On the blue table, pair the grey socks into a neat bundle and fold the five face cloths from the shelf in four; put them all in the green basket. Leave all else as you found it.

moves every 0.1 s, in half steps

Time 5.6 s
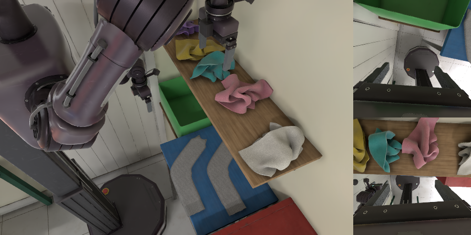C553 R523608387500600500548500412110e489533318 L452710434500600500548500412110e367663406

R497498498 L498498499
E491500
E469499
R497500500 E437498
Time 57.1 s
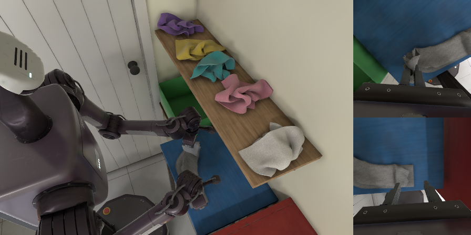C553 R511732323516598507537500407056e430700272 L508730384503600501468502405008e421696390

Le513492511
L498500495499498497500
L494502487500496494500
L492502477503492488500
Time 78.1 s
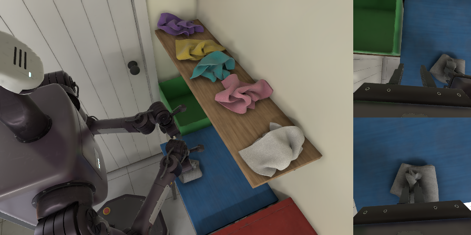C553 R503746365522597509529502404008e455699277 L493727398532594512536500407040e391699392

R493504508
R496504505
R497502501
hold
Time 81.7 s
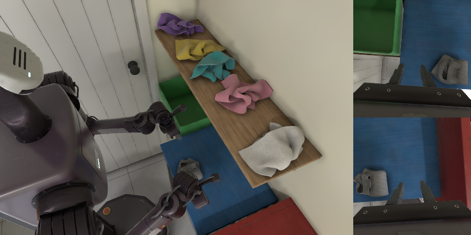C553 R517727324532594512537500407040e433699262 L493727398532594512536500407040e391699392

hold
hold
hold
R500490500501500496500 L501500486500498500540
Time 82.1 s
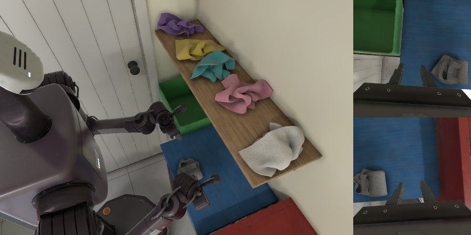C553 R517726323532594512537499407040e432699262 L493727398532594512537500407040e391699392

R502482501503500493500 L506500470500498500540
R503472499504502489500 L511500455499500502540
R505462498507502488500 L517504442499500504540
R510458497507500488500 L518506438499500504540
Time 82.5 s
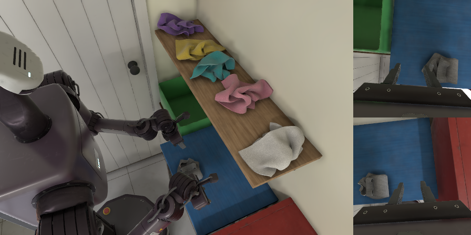C553 R518720323540590516537500407040e433699258 L496728387530595512537500407062e396698397

R510456497506500485500e506498491 L516508439499500502540
R510452497506500485500e508498486 L516508439499500502540
R510450497506500485500e510498485 L516510439499500504500
R509450499506500485500 L514512437496500505500
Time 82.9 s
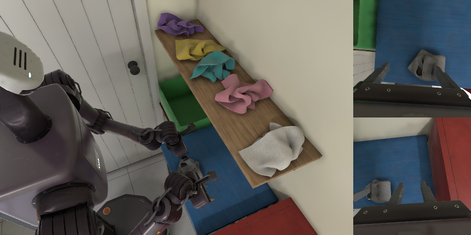C553 R521709323550585520536500407040e434698255 L500730374527596512537501407109e404698398

R512448496507500483500 L515516435496500505500
R512446496507500481500 L518522434498500506500
R512444496507500483500 L516528439497500507500
R512446498506500485500 L508534458495500507500
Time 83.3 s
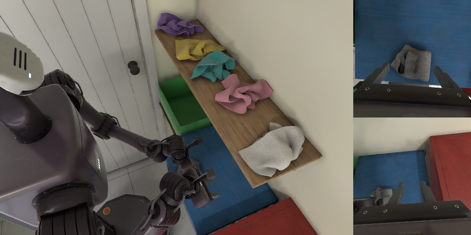C553 R524697322560577524537500407040e437697251 L504736360522597509538501407109e413698392

R507450499505500487500 L502540479495502507500
R503456499504500489500 L500546496497502507500
R502464501503500493500 L499548502498500506500
R502472501500500494500 L499542502497500503500
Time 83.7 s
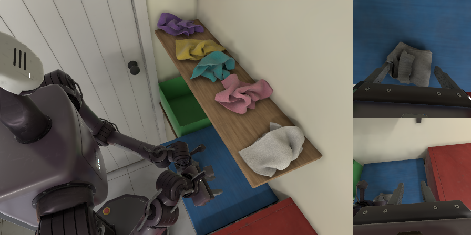C553 R525689322565571526537500407040e438697251 L504746359517598507537500407109e412699384

R500482500 L499530502
R498492499501500498500 L499514502500500500500
hold
hold
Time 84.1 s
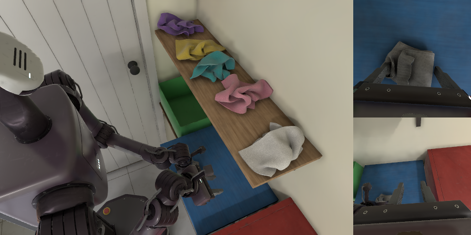C553 R526687321566571526537500407040e439697251 L504749359516598507537500407109e411699382

R497498501
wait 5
L499502502
hold
L498504499
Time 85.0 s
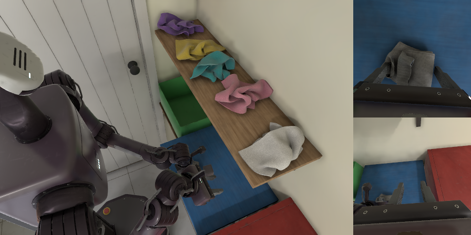C553 R526687321566571526537500407040e439697251 L505749359517598507537500407109e411699382

hold
hold
L499502502
L499504502
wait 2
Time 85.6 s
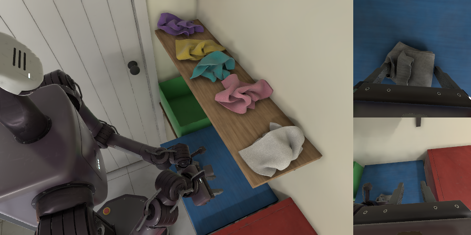C553 R526687321566571526537500407040e439697251 L505750359516598507537501407109e412699382

hold
L497502501498500499460
L497502501498500499460
L497502501498500499460
hold
L497502501498500499460
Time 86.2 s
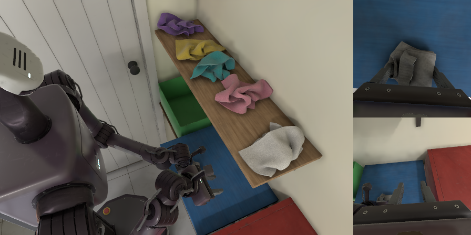C553 R526687322566571526537500407040e439697251 L505750359516598507538501407086e412699382

L498502499498502499460
L498502499498502499460
L498502499498500499466
hold
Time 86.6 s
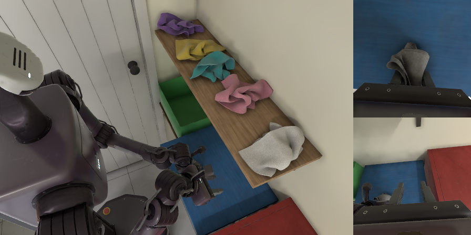C553 R526687322566571526537500407040e439697251 L505750359517598507537500407032e411699382

hold
hold
L496504499499500502500
L496504499499500502497
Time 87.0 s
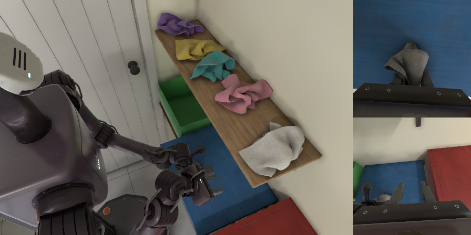C553 R526687322566571526537500407040e439697251 L505750359516598507537500407032e411699381

hold
hold
L496502499
hold
hold
L498504499
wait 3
L497490501501500498500
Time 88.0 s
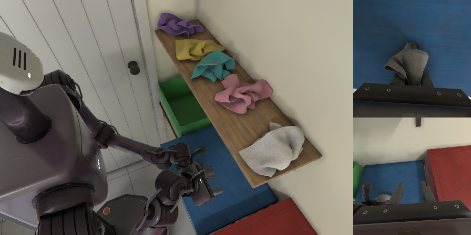C553 R526687322566571526537500407040e439697251 L505749359516598507537500407032e412699381

L497478501
L496466505500500496500
L495454507500502494500
L496452511500500494500
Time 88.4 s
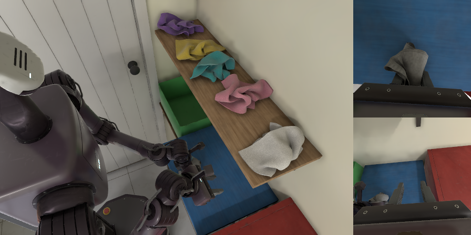C553 R526687321566571526537500407040e439697251 L504741360520598508537500407031e411699386

L496454516500496494500
L496458522501492492500
L495462528501492492500
L494466532500492494500
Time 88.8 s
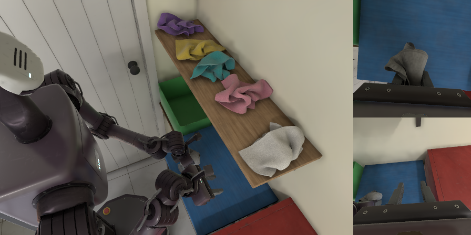C553 R526687322566571526537500407040e439697251 L504733366525596509542498409031e411698392

L494470532500492494500
L496478526500492496500
L497488518
L496494509501498498500
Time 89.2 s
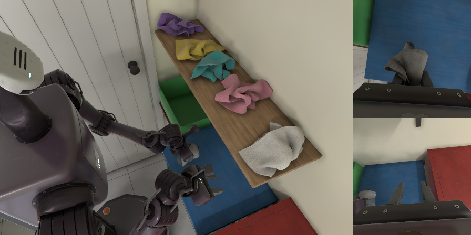C553 R526687322566571526537500407040e439697251 L503729371527596510545497411031e410698396

hold
hold
hold
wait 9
L495494517498494499500
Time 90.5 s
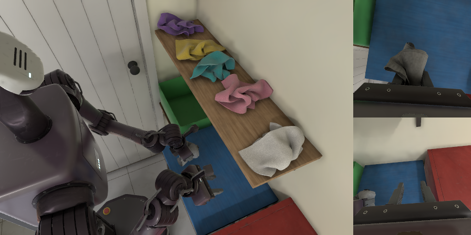C553 R526687322566571526537500407040e439697251 L503729371527596511546497411031e409698397

L493490538496490499500
L492486559495484496500
L490482574496480494500
L492482581496478494500
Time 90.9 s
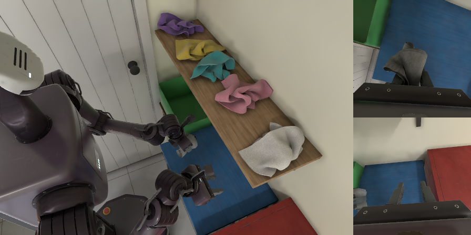C553 R526687322566571526537500407040e439697251 L502726383529595511555493417031e405698397

L493486581495478496500
L497488578495478496500
L499490577496478494500
L501492578496476494500
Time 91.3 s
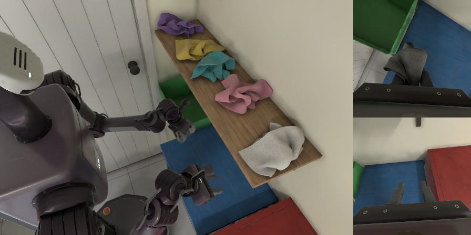C553 R526687322566571526537500407040e439697251 L501723400531595512568487428031e402699394

L501494578493476495500
L503498579493476495500
L505500579493474497500
L509502581493472497500
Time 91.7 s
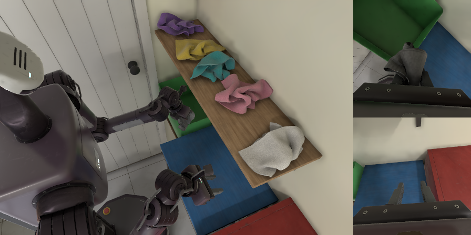C553 R526687322566571526537500407040e439697251 L502723418531594512580481443031e406700389

L513504581493472497500
L514506579493472497500
L515508577493472497500
L517508576491472496500
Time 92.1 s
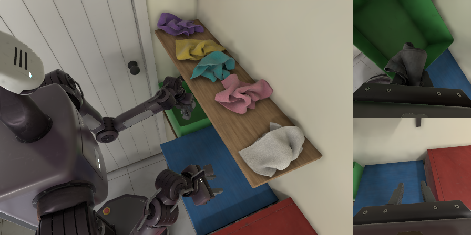C553 R526687322566571526537500407040e439697251 L506725436530595512590476462031e417698388

L519506572491474496500
L518506569492474499500
L516506569492472499500
L516506567492470499500
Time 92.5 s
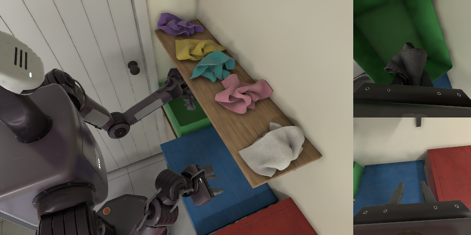C553 R526687322566571526537500407040e439697251 L510727451529595511595473484031e429693391

L518506563492472499500
L518506557494474500500
L518504548494476500500
L512502535496482499500
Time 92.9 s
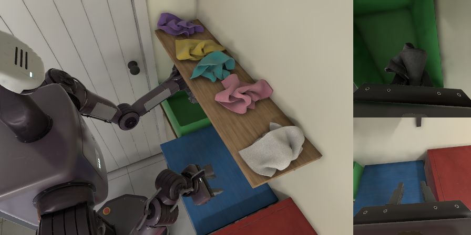C553 R526687322566571526537500407040e439697251 L515729464527596511596472505031e439686397

L508500523496488499500
L503498510
hold
L496498499
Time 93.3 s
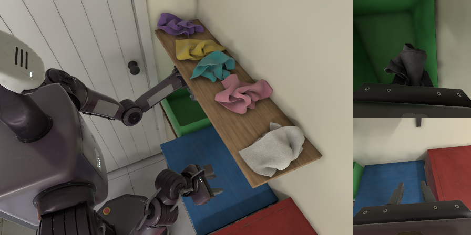C553 R526687322566571526537500407040e438697251 L516729467527596510595472510031e442683398

hold
hold
hold
L499498497
L498496495
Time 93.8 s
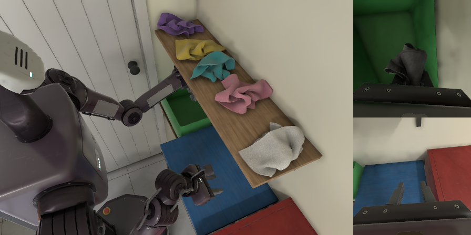C553 R526687322566571526537500407040e439697251 L516729467527596510595472510031e441683398

hold
hold
hold
R498502499 L498500499
R498510499e502512505 L498510499e508504501
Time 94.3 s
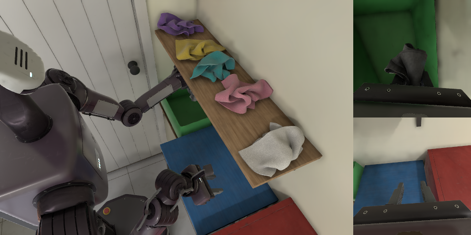C553 R526688322566571526536500407040e439697251 L516730467527596511595472510031e441684398

R496522499e501528507 L499522497e508520501
R498536499e502540505 L499536497e506534502
R498546499e503540497 L498546499e504538500
R498550499e504538491 L498548499e504538500
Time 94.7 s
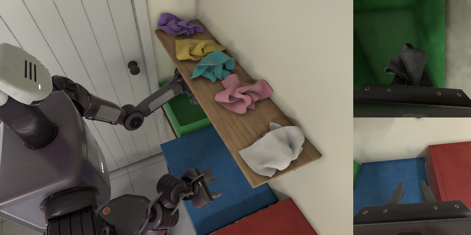C553 R526697322566571526537500407040e439704250 L516739467527596510595472510031e442690398

R498548499e503538493 L498544499e504538500
R498542499e502542501 L498540499e502538501
R496538499e501542507 L498538499e502538501
R496536499e501542507 L498538499e504538501
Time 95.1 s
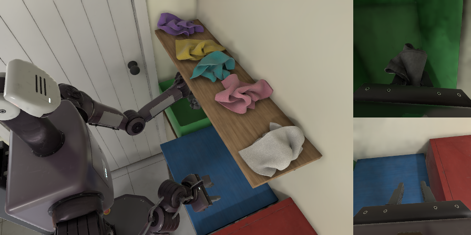C553 R525706322566571526537500407040e439712249 L516748467527596511595472510031e442699397

R498536499e501544509 L498536499e504538501
R498538499e501544509 L498536499e504538501
R498540499e502542505 L498538499e502538501
R498538499e503540503 L498538499e502538501
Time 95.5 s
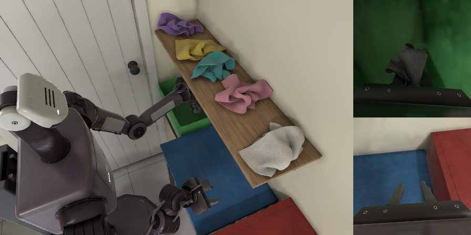C553 R525715322566571526537500407040e439721249 L516757467527596511595472510031e442708398

R499534497e501542507 L496534499e502538501
R499526497e499548523 L496524499e502536505
R498512499e500532522 L499510497e502522505
Re503510510
